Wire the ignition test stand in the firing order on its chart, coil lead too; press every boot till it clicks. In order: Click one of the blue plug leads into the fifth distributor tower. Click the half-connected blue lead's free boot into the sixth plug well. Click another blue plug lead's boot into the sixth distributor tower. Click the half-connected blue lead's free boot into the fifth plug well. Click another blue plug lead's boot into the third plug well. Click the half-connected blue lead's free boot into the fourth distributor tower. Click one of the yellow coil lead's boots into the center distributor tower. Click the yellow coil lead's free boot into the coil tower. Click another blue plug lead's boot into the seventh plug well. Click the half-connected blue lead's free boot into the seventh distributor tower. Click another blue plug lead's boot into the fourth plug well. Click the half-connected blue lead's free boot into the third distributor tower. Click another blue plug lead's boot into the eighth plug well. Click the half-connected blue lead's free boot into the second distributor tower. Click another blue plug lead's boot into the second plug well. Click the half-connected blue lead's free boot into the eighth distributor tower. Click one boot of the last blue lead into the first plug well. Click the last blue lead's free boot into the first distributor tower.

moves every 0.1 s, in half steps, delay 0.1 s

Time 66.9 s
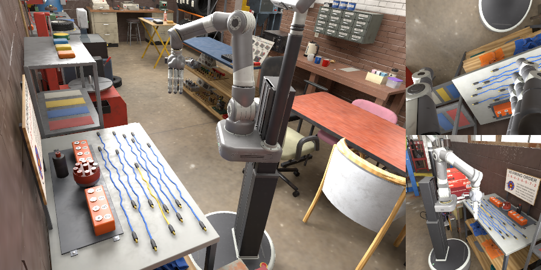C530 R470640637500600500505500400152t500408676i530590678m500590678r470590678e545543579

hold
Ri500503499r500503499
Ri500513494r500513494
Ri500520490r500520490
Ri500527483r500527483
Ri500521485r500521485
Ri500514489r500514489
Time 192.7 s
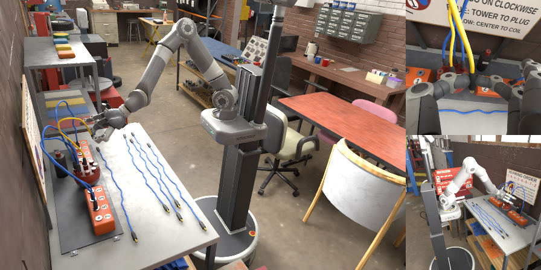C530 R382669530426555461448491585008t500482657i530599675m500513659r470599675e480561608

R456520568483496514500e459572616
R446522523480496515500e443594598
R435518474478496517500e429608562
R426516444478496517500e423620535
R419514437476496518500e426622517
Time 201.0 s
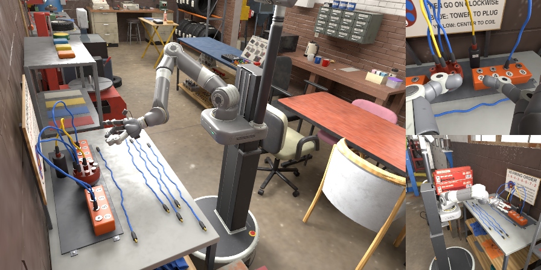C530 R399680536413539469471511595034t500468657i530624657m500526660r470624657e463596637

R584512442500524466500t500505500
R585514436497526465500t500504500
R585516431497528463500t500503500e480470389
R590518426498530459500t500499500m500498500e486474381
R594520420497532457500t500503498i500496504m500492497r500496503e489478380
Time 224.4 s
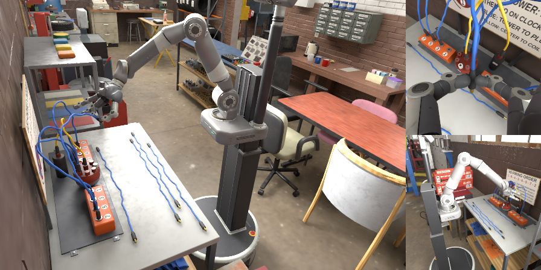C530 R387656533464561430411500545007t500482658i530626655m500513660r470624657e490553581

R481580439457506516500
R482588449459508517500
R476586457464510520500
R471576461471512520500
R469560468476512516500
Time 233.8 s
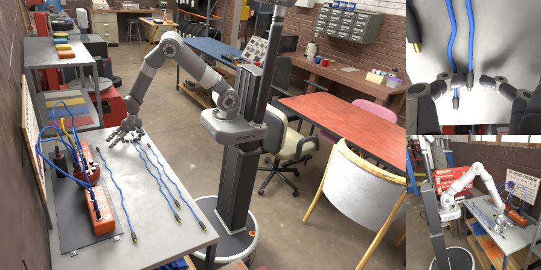C530 R407722603487599508415493448022t500476658i530625656m500521660r470625657e468572576

R482504489t500501500
R482506489
R484508488
R492510494
R503510501
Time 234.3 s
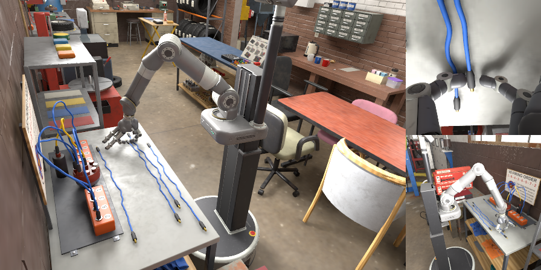C530 R403723601487599509415494448021t500476657i530625656m500521660r470625657e466575574

hold
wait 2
Rt500503501m500495500
hold
R501508502t500503501m500495500
Rt500498501m500495500
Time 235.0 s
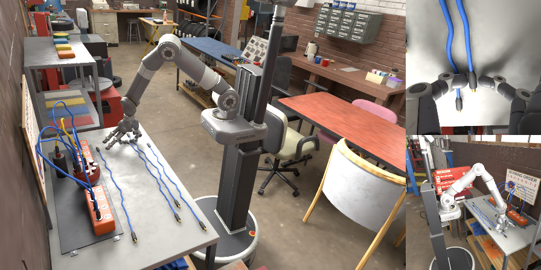C530 R404723601488599509415494448014t500480657i530625656m500517660r470625657e466575574

R497506499m500495500
Rt500501500i500499501m500496498r500499501
Rt500508498i500494505m500488493r500494505
Rt500515494i500493506m500480487r500493506
Rt500516493i500493506m500478486r500492506
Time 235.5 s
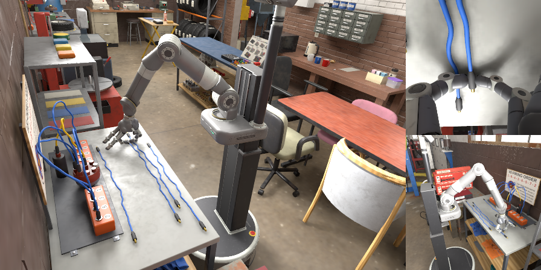C530 R404723601487599509415494448009t500480656i530622659m500512659r470622659e466575575

Ri500492506r500492506
Rt500515493i500492506m500477485r500492506
Ri500492506r500492505
Ri500492505m500476485r500492505
R499508498t500515492i500512490r500513490
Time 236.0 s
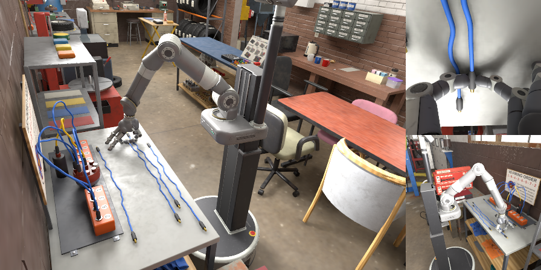C530 R404723601487599508415493448008t500481657i530612667m500513660r470609668e466575575

Rr500514490
Ri500513489m500476484r500513490
Ri500509492r500508493
Ri500504496
Ri500502499
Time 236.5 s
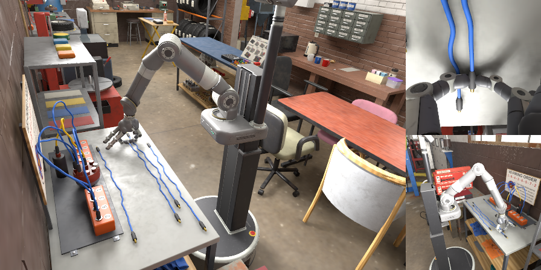C530 R403723601487599508415493448008t500482657i530626655m500513660r470624657e466575575

Rr500501499
hold
hold
hold
R499480496499506503500
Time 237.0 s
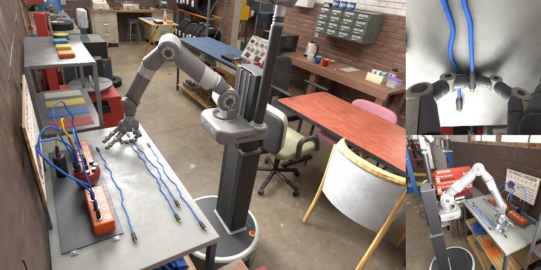C530 R403723601487599508415493448008t500482657i530627655m500513660r470626655e466575575

R497450490497512505500
R490428476496520514500
R484420461496526522500e560454464
R474436450495528531500e558462463
R467458441493530538500
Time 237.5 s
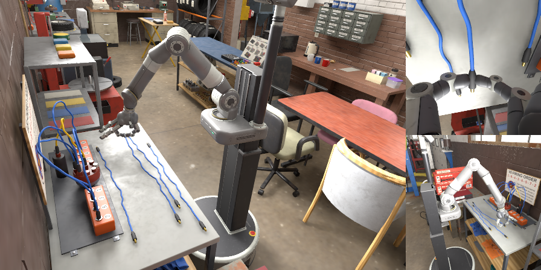C530 R399706593472596509409477466008t500482657i530627655m500513660r470626655e479564568

R467474443490530543500
R470482444486528542500
R474486452482528537500
R478486457477528534500
R480484456470530530500
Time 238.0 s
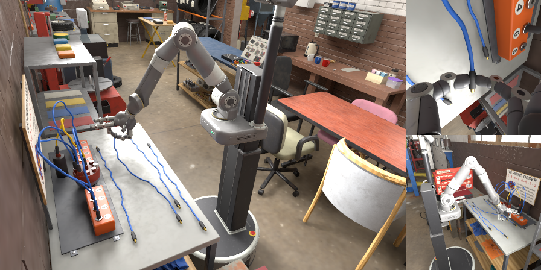C530 R390700579442581509418442498008t500482657i530627655m500513660r470626655e482560577

R484482455464530526500
R484484457459528523500
R485488461456526520500
R484488463455524518500
R486486462455524518500
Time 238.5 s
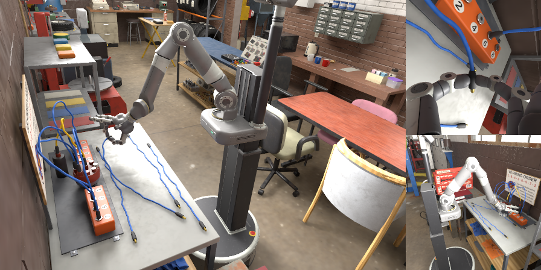C530 R386696567427568499438435543008t500482657i530627655m500513660r470626655e477562591

R485490465453524517500
R483492466453524517500
R481492466453522517500
R478494465453522517500
R476496464453522517500
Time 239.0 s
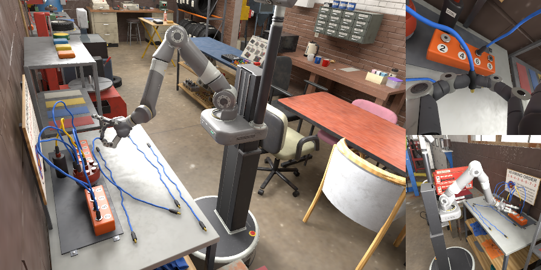C530 R380693557416553490462454580008t500482657i530627655m500513660r470626655e469570601

R472498465454522519500
R468498464455522523500
R461498464457522524500e443582518
R449502466462524525500
R440504471467526527500
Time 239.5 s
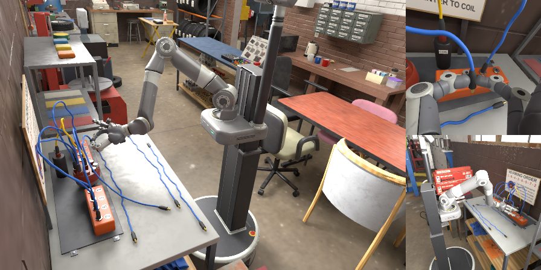C530 R369691548405531493488487598008t500482657i530627655m500513660r470626655e455589606

R444510476476522524500
R451514484485518519500
R460514494492514515500
R471516501497510509500
R485510500499506504500
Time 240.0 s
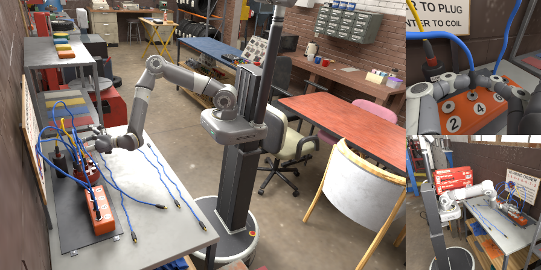C530 R357694545401515505506500600007t500482657i530627655m500513660r470626655e446608600

hold
R500498500
hold
hold
hold
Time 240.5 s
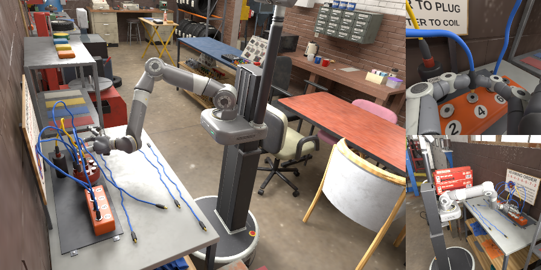C530 R356695545401514507507500600008t500482657i530627655m500513660r470626655e446609599

hold
hold
R499500503498500501500
R501506504494500502500
R506510505492500500500
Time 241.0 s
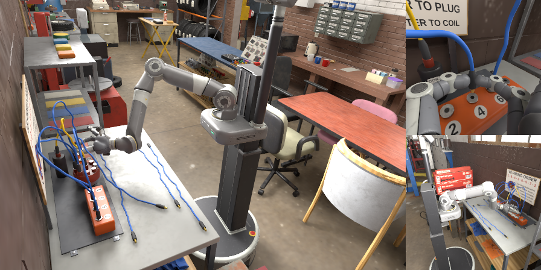C530 R356695545401514506507502600007t500482657i530627655m500513660r470626655e446610600

R505512503492500500500
R503512501
R501510502498500501500
R498504501
R498504501
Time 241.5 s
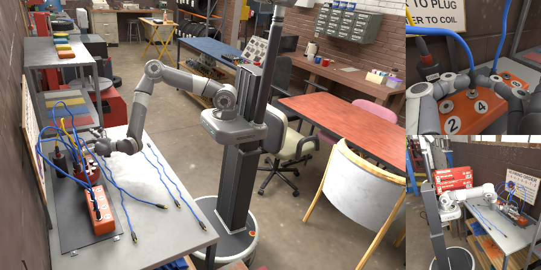C530 R357698545401513506507505600007t500482657i530627655m500513660r470626655e445612601

R498506501
R498508501
R497508499
R500506500
R502508499
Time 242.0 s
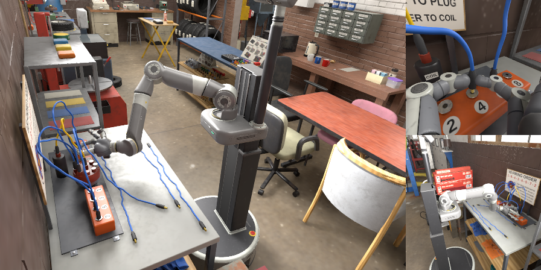C530 R356699545401513506507505600007t500482657i530627655m500513660r470626655e445613601

R500508500
R500508500
hold
hold
hold
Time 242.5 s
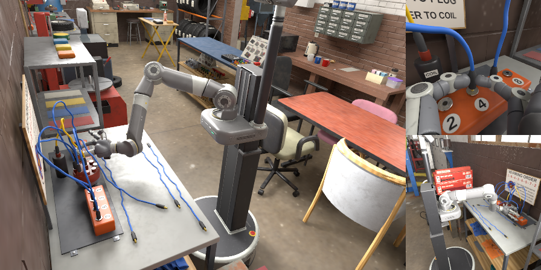C530 R356701545401514506507505600007t500482657i530627655m500513660r470626655e445614600

hold
R502506499
R502512499
R502518499
R502524499
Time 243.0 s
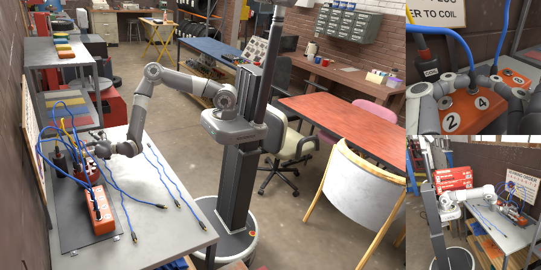C530 R357701545401513506507506600007t500482657i530627655m500513660r470626655e444616600

R500528500
R500528500
R502522499
hold
R500514500
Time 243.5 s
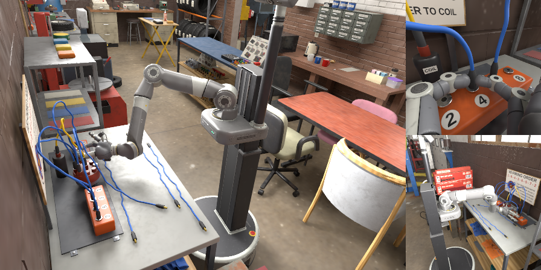C530 R357703545401512506506505600007t500482657i530627655m500513660r470626655e444617600

R500506500
hold
R500506500
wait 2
R500502500t500507496m500487493
R500500500500500500500t500500501m500499500
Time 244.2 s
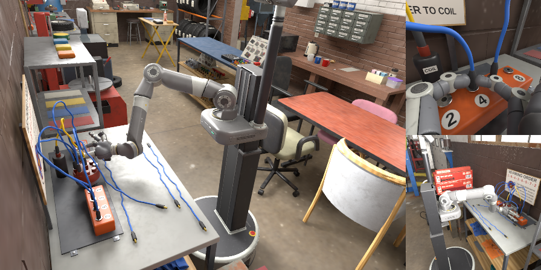C530 R357703545401513506506505600008t500482657i530627655m500513660r470626655e444616600

R500500500t500498500m500501500
R504500501t500497500m500503500
R517498501503498501500t500496500m500504500
R532494502506494500500t500494500m500507500
R554494506513492500500t500497500i500499501r500499501
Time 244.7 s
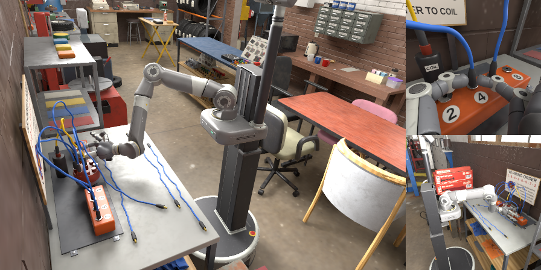C530 R361702545401513504504503600017t500477657i530627655m500518661r470626655e445615601

R572492509517490501500i500498502
R592492511522486497500t500500501
R609490512527486493500r500499501
R618484503525492486500
R619478492519498479500e521444500
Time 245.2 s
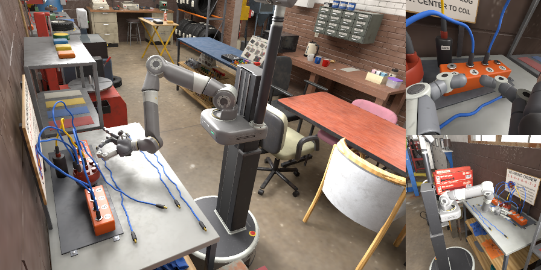C530 R387699547402520496493483598022t500476658i530625657m500521661r470625656e448604604

R619474477511502474500e524440490
R615474466504506467500e528438475
R608480449499510465500e523444461
R603488434497512463500e522454449
R595494422494514462500e518466444
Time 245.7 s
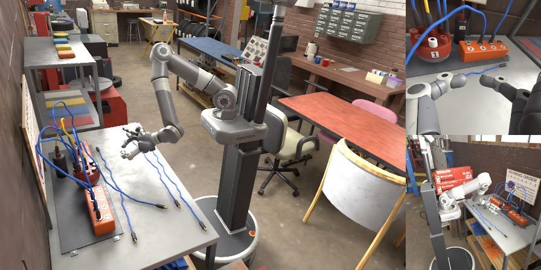C530 R418694536412548502492482598022t500476658i530625657m500521661r470625657e455588597

R590498413492516461500e514478443
R584500406491518457500e508490445
R581504403490520455500e501502449
R578508402489520453500e496516453
R578510400489520451500e489528457
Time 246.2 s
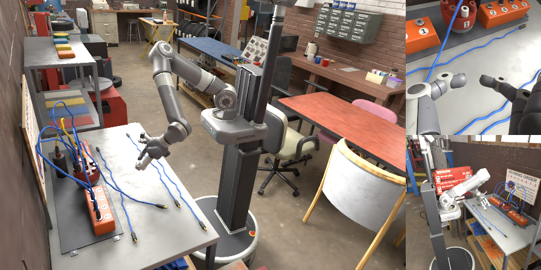C530 R441696512438578509505492600022t500476658i530625657m500521661r470625657e456586582

R574514401488520449500e484540461
R569518405488520449500e478552465
R563524409488518447500e475566466
R558528412489516447500e473574469
R551534423491516451500e473582475
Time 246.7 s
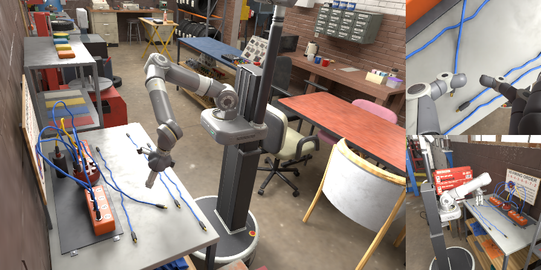C530 R460702486482598509521495598022t500476658i530625657m500521661r470625657e451601571

R542542434489514453500
R527546454491510459500
R513544475494508466500
R507528487496506480500
hold
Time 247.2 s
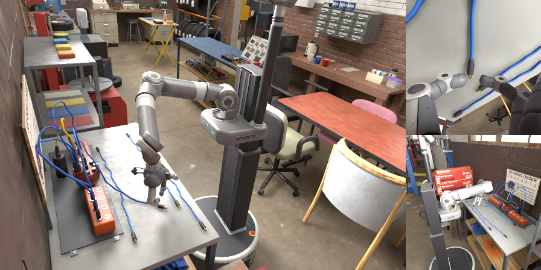C530 R468713475515599503528492596022t500476658i530625657m500521661r470625657e446619568

hold
hold
R498518501498502501500
R498536501498504501500e494530502
R501538502499504498500e494530502
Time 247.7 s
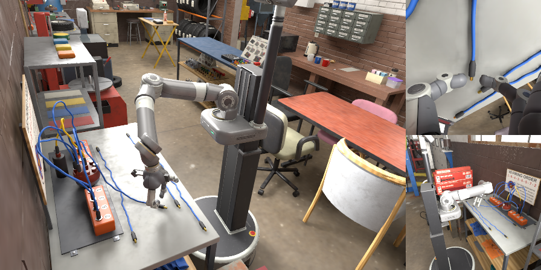C530 R468716475515599502530493595022t500476658i530625657m500521661r470625657e445622568

R500530500e497518499
R500524500e499516496
R500520500
R500516500
R500514500
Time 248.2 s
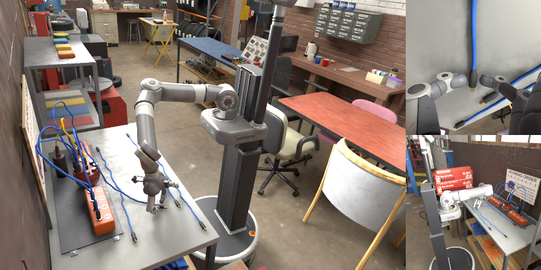C530 R468723475516599502530493595022t500476658i530625657m500521661r470625657e445626568

R500508500
hold
R499504503500502500500
Rt500500501
Rt500504501m500495500
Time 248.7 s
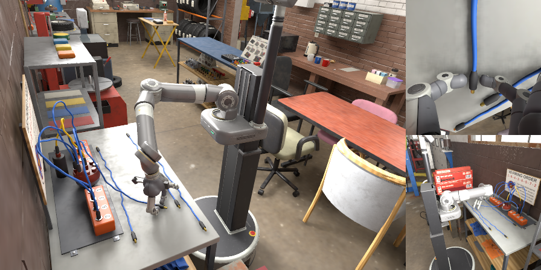C530 R468724475515599501531494595021t500477657i530625657m500521661r470625657e445627568

Rm500494500
Rt500504501
Rt500503500m500494499
Rt500498500m500499499
Rt500503498i500498502m500490495r500497503
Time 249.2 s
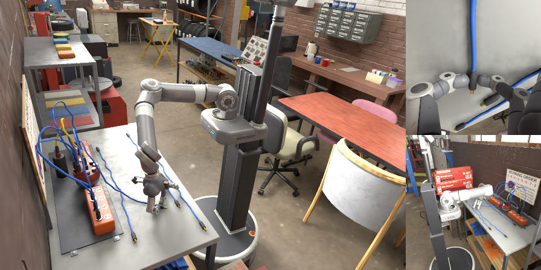C530 R468724475515599501531494595012t500480657i530625657m500516661r470625657e445627568

Rt500509495i500494505m500482489r500493506
Rt500514493i500491508m500477485r500493506
Rt500514493i500492506m500479487r500492506
R503502501t500515492i500492506m500478487r500492506
Ri500492506r500492506
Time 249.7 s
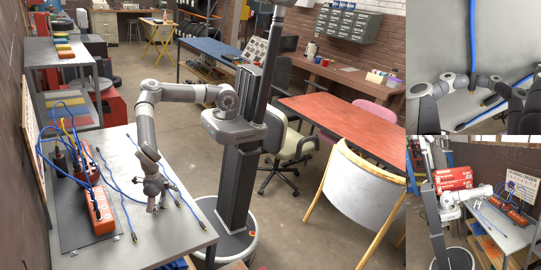C530 R468724475515599501531494595008t500481656i530616664m500513659r470615665e445627568

Ri500492505r500492505
Ri500492505r500492505
Ri500507494r500509493
R499502498i500510492r500514490
Ri500511491r500514490
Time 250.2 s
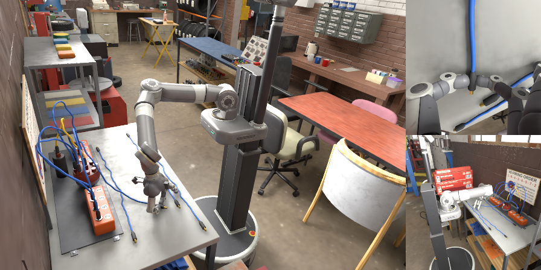C530 R468724475515599502531493595008t500482656i530619662m500513659r470615664e445626567

Ri500505496r500510492
Rr500506494
Ri500501499
Rr500502498
hold
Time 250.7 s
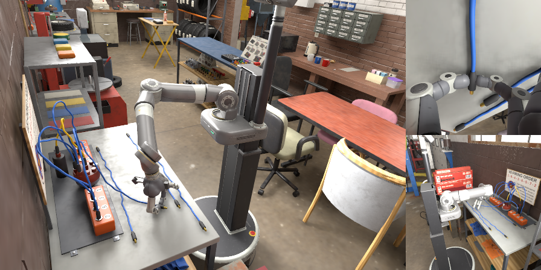C530 R468724475515599501531494595008t500482656i530625657m500513659r470626655e445627568

hold
hold
R500476500498498501500
R500448500499496503500e501472510
R501422502499494504500
R500406500500494506500
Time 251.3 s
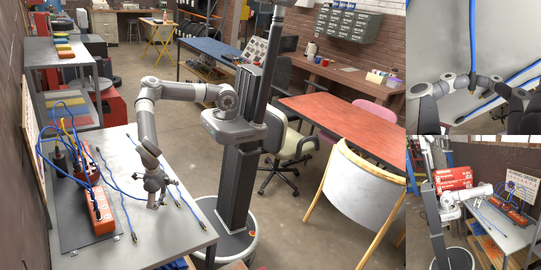C530 R468714475514599501529495596008t500482656i530625656m500513659r470626655e445620570

R498392501499492509500e515426508
R497382503500490513500e520422510
R491380505499488517500e526416511
R485380505498488521500e531414511
R474384510500488527500e536416514
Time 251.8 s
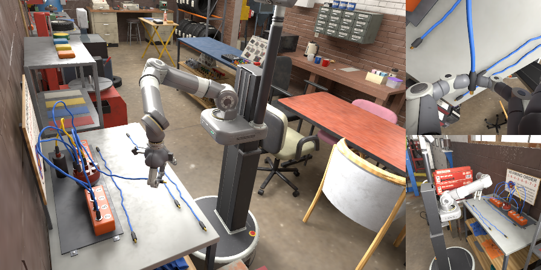C530 R465682476499600499520501598008t500482656i530625656m500513659r470626655e452598573

R461390515501488531500e539420517
R441404519503490537500e536432520
R424420524502492541500e531444524
R408440529505494542500e525456526
R398456534506496546500e519468521
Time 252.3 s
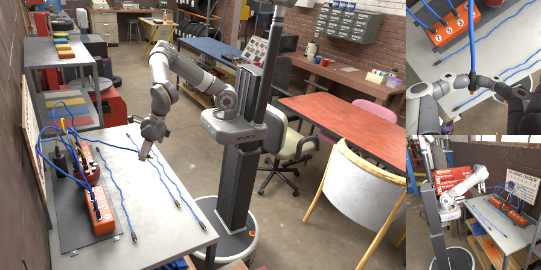C530 R447657482465594500510504599008t500482656i530625656m500513659r470626655e460581580

R391472534507498550500e514478519
R391482534507498550500e509488514
R388496537506500553500e502496512
R389512541504502553500e494508506
R395536539504500553500e483524499
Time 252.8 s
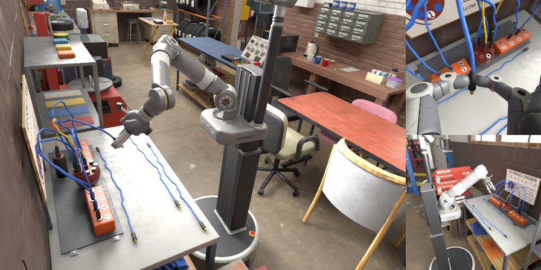C530 R416653493426567505508501600008t500482656i530625656m500513659r470626655e461579584

R405560536505496551500e472540492
R419584530504492547500e462560485
R435598520501490544500e457576478
R445592507499488536500e461580475
R452578494499488530500e466576477
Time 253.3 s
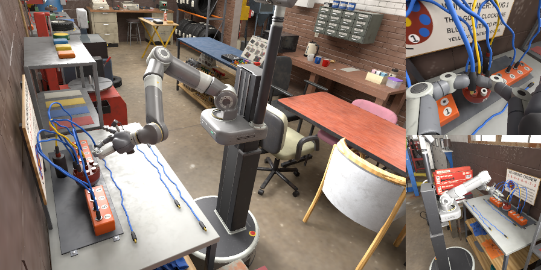C530 R394673499405531501501499600008t500482656i530625656m500513659r470626655e452595580

R459558490497488524500
R466546486498490520500
R471532488498494515500
R477524488497494511500
R486514496
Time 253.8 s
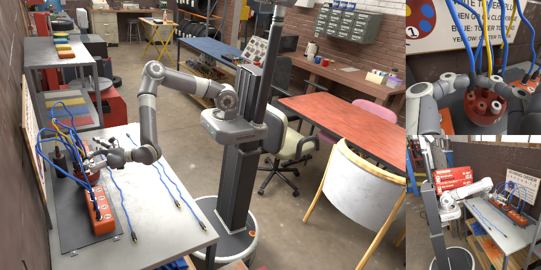C530 R384683496401514494494500600008t500482656i530625656m500513659r470626655e447608575

hold
R501502502
hold
hold
hold
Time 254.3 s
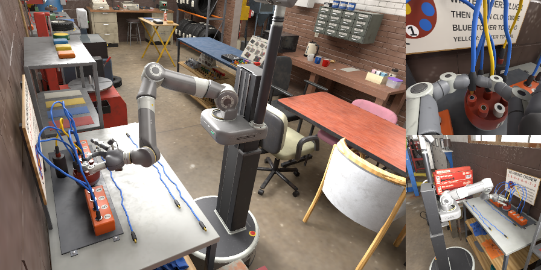C530 R384684496401514493493501600008t500482656i530625656m500513659r470626655e447609575

hold
R501500497
hold
R500500500
hold
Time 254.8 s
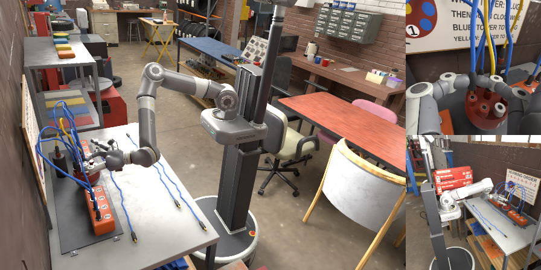C530 R384684496401514493493501600008t500482656i530625656m500513659r470626655e447609575

hold
hold
hold
hold
hold
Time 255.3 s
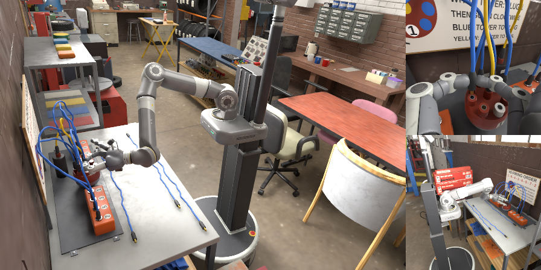C530 R384684496401514493493501600008t500482656i530625656m500513659r470626655e447609575

hold
hold
hold
R499500503
R499504503
R499510504500502500500
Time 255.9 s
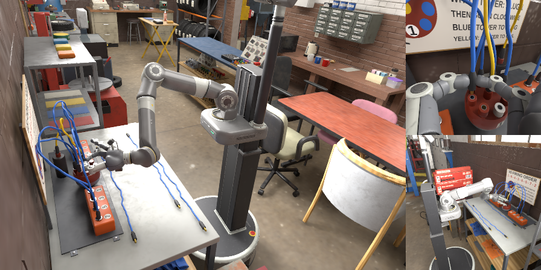C530 R383684496401514493493501600008t500482656i530625656m500513659r470626655e447609575

R501512502
R500510500
R498508501
R496510501
R496510499
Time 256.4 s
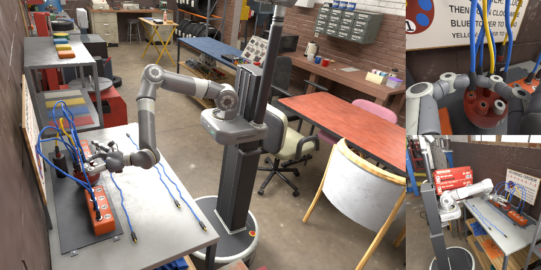C530 R383687497401514494494501600008t500482656i530625656m500513659r470626655e447611574

R497508499
R501506497
R504506499
R501506502
R501506502
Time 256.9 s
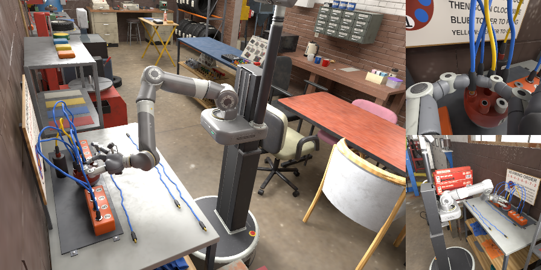C530 R383689496401514494494501600008t500482656i530625656m500513659r470626655e446613573

R503506501
hold
hold
hold
R502510499
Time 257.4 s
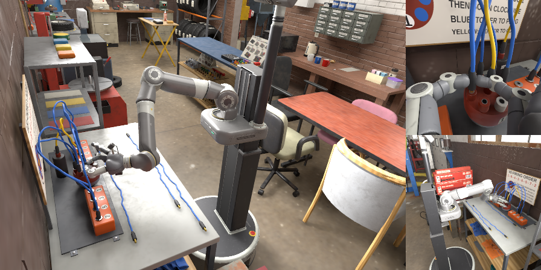C530 R383689496401514494494501600008t500482656i530625656m500513659r470626655e446613573

R502516499
R503520501e495518504
R501522502
R501526502
R500528500
